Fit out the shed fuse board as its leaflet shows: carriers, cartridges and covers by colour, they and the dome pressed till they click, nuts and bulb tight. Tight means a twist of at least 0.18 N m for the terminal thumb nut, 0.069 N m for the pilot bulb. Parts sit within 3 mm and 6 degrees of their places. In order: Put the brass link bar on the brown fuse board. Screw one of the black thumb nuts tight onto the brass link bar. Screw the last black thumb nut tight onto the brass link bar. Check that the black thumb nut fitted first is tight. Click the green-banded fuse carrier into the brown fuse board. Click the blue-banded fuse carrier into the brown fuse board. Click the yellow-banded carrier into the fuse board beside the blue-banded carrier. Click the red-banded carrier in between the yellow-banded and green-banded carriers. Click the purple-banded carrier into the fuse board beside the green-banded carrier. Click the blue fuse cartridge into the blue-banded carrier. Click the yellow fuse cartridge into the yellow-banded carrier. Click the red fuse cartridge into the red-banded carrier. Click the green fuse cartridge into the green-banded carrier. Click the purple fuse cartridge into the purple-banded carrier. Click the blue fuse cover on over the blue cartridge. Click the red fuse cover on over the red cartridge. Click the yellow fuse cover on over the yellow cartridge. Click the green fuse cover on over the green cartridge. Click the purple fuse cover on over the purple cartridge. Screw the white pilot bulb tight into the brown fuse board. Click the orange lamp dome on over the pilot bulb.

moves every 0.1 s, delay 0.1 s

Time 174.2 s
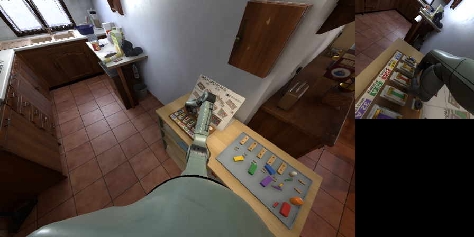C549 R526677406500600501443499582005t522539628i524574630m508552588r487548579e522646305

R541504462
R542504462499502500500
R541504463499502500500
R541504463499502500500
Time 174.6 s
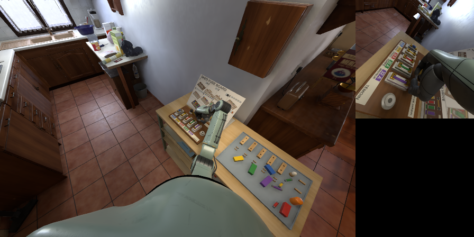C549 R544679390500600501445499584005t522539628i524574630m508552589r487548580e528652295

R541505462499502500500
R541504462499502500500
R541504462499502500500
R542504462499502500500
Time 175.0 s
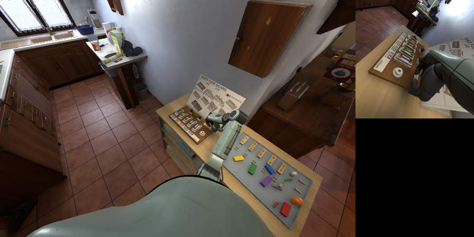C549 R562680373500600501448499585005t522539628i524574630m508552589r487548580e534656285

R542505462498502500500
R541504462499502500500
R541504462499502500500
R541504462499502500500
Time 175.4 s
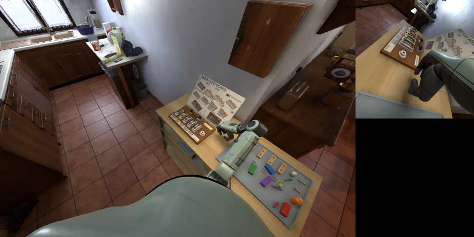C549 R580682356500600501451499587005t522539628i524574630m508552589r487548580e541656278

R541503463499502500500
R540503463499502499500
R540504463499502499500
R540504463499502500500
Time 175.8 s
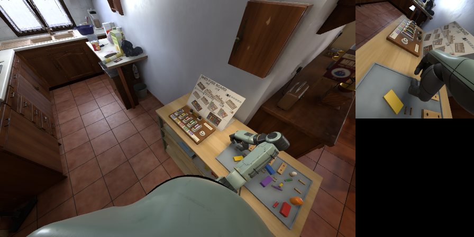C549 R598684340500600500453500588005t522539628i524574630m508552589r487548580e548655271

R541503463500502500500
R541503463500502499500
R540504462499502499500
R540503462499502500500
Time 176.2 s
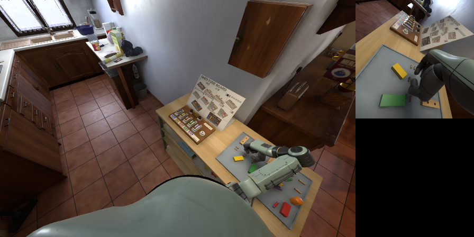C549 R616685323500600501456499590005t522539628i524574630m508552589r487548580e558651265

R540503463499502500500
R540503463499502499500
R540503463500502499500
R539503463500502499500
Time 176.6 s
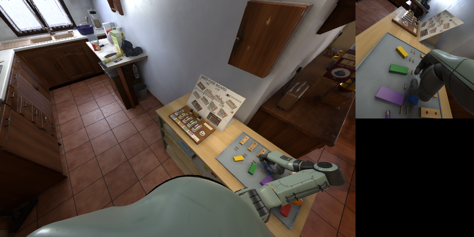C549 R631687309499600500458499591005t522539628i524574630m508552589r487548580e566646261

R539503463499502499500
R538505465499502499500
R530509473500502499500
R520512482
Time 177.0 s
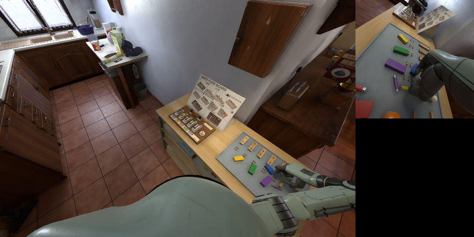C549 R649690292499600501461499592005t522539628i524574630m508552589r487548580e581631253

R509509491
R503503497
hold
hold
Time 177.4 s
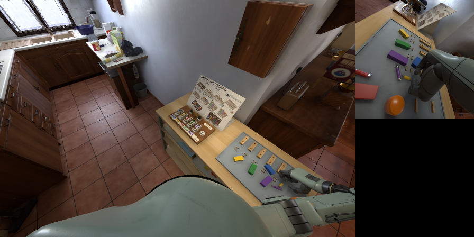C549 R652692289500600501462499592005t522539628i524574630m508552589r487548580e584629252

Rt500496500i500503500
Ri500504500
hold
hold
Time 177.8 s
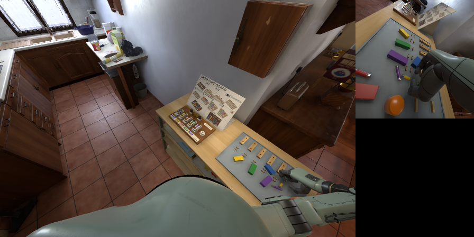C549 R652692289500600501462500592011t522535628i524578630m508552589r487548580e584629252

hold
hold
R496506499
R492512498
R492516497
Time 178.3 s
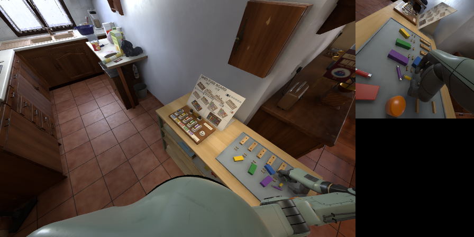C549 R650695289500600500462500592011t522535628i524578630m508552589r487548580e582631252

R494516497
R496515499
R498511500500499500500
R500507500i499501501
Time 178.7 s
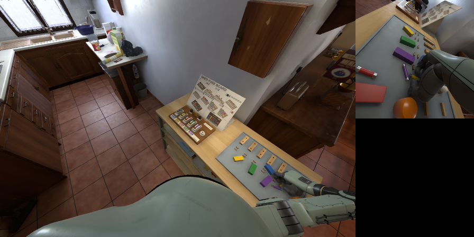C549 R649700288500600501461499592011t522535628i524577629m508552589r487548580e581633252

R501506500499500500500
Ri499502502
hold
Rt500501500i499501502
Rt500505500i500497501
hold
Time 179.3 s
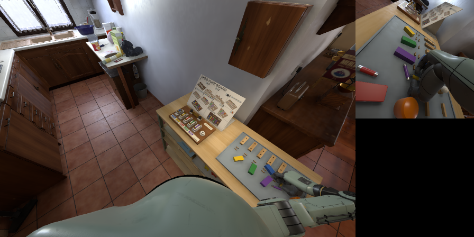C549 R649700288500600502460499592009t522536628i524577629m508552589r487548580e582632251

Ri500497501
Ri500497501
Rt500501500i500497501
Rt500501500i500496501
Rt500502500i500496501
Rt500503500i500496500
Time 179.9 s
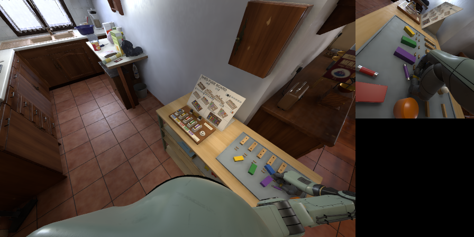C549 R649700288500600501460499592003t522541628i525572630m508552589r487548580e582632251

Rt500504500i500495500
Ri500495500
Rt500503500
Rt500499499i500499499
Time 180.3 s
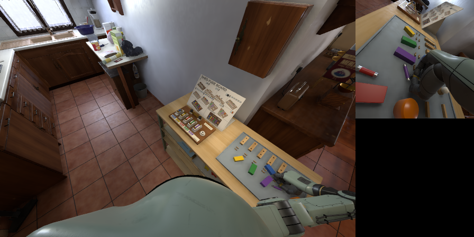C549 R649701288500600501460499592000t522544629i525570631m508552589r487548580e582632251

Rt500501499i500497498m500500498r500500498
Rt500503498i500496497m500500496r500500496
hold
Ri500496499m500500496r500500496
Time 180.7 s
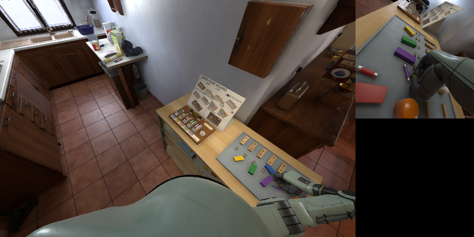C549 R649701288500600501460499592000t522544628i525569630m508552587r487548577e581632251

Rm500500496r500500497
Rm500500496r500500497
R502503500m500500496r500501497
R502499500m500500496r500501497
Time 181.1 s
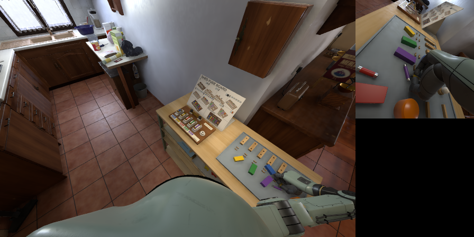C549 R649701288500600501460499592000t522544628i524570630m508552583r487548574e582632251

R502494500
R502487500i501495498m500500497r500501497
R499481502i501496498m500501497
R488479511t500501500i500497499m500501499r500502499
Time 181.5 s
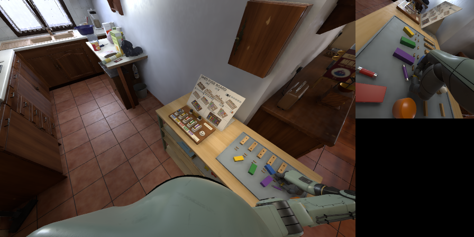C549 R648697288500600500461500592000t522544628i524569631m508552578r487550570e580634251

R477482521m500501502r500500501
R468489530500499500500t500502500m500500503r500500502
R462495536500498501500t501503499i501497498
R460498537500498501500
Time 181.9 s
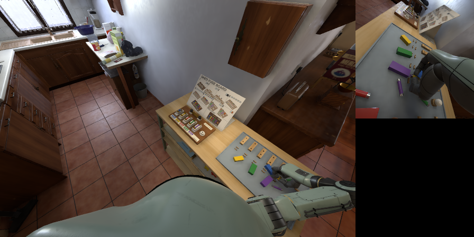C549 R638690298501600500460500592000t522544629i524569631m508553579r487550570e569644256

R461497537500498501500i501496497m500500499r500501499
R461497537t500504498m500501498r500501498
R460498537500498501500m500501497
R460498537r500500498
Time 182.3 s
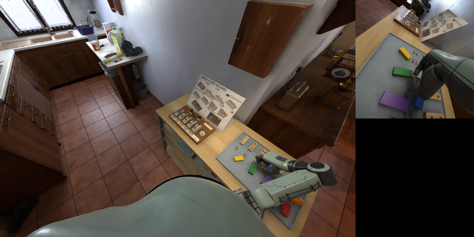C549 R621689315501600500458500591000t523544628i525569630m508554578r487551569e558652263

R461497536
R461497536501498500500
R461497536
R461497537501498501500i501496498
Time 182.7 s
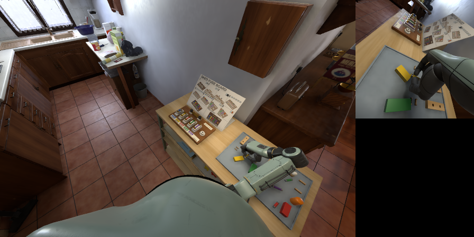C549 R603687331501600500455501590000t523544628i525569630m508554577r487551568e548656268

R461498537i501495498
R461498536500499501500
R461497536500499500500m500500499
R461496537501498500500t500503499i500496498
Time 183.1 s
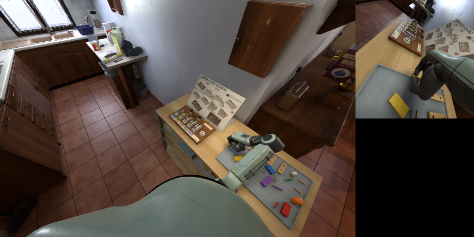C549 R586686347500600499454501589000t522544628i525569631m508554576r487551568e540658274

R461497536t500504499
R461497536501499501500i501495498
R462497537501498501500
R462497536t500503498m500500501
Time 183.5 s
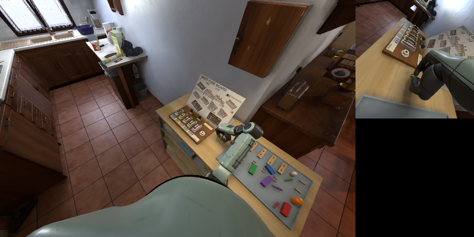C549 R568685363500600500452500588000t522544629i524569631m508554576r487551568e534658280

R461497536501499500500t500504498
R461497537501498500500
R461497537
R461497536501499500500m500500499
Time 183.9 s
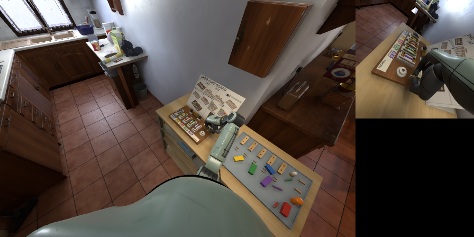C549 R553684377500600500450501586000t522544629i525568631m508554576r487551568e530657286

R461496536501499500500
R461496536501498500500
R462496537
R462497537501499500500
